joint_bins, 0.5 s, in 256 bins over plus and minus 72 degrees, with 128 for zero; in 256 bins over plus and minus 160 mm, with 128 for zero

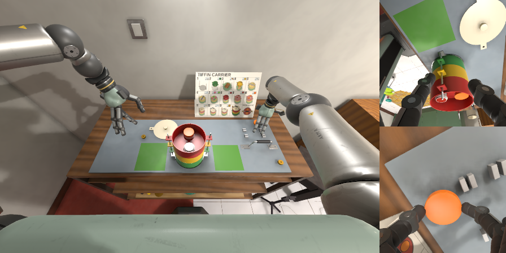R joints 83 22 -138 21 -59 42 -55, 674 -453 50, 0 0 -100, -94 35 0, 48, tips 0 -33 145, 23 89 140, 0 32 146, -23 89 139. L joints 124 51 -125 103 -64 37 -61, 509 236 283, -10 -36 -93, 90 -42 6, 45, tips 0 44 145, 23 -92 137, 0 -18 157, -23 -92 137. Torso joints 801. Base. Head 0 52. Camera 131 0 700, 61 0 -79, 0 -100 0

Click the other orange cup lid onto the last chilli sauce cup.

132 131 135 133 122 121 124 66 128 128 128 128 128 128 128 128 128 128 128 128 128 128 128 128 128 128 128 91 128 128 128 128 128 128 128 128 128 128 128 128 128 128 128 128 128 128
